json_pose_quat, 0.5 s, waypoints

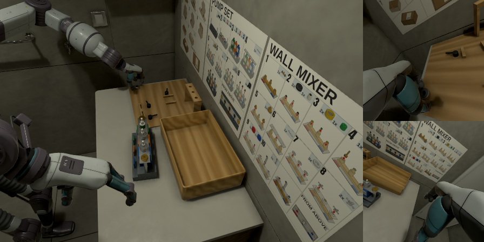R 613 -354 1210, 1 0 -100, 100 0 1, 119, tips 21 -14 152, 30 130 154, 6 130 154. L 644 533 911, 1 1 -100, -73 -68 -1, 26, tips 21 -26 153, 22 -90 155, 8 -54 93. Camera 765 -637 1711, 10 72 -69, 99 -11 2
{"right": {"position": [0.613, -0.354, 1.210], "rotation": [0.002, 0.707, 0.707, 0.003], "gripper": 0.119, "thumb": [0.021, -0.014, 0.152], "index": [0.030, 0.130, 0.154], "middle": [0.006, 0.130, 0.154]}, "left": {"position": [0.644, 0.533, 0.911], "rotation": [0.006, -0.917, 0.398, -0.001], "gripper": 0.026, "thumb": [0.021, -0.026, 0.153], "index": [0.022, -0.090, 0.155], "middle": [0.008, -0.054, 0.093]}}

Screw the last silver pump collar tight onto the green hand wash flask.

{"right": {"middle": [0.006, 0.130, 0.155]}, "left": {"gripper": 0.015, "thumb": [0.021, -0.034, 0.153], "index": [0.023, -0.082, 0.155]}}
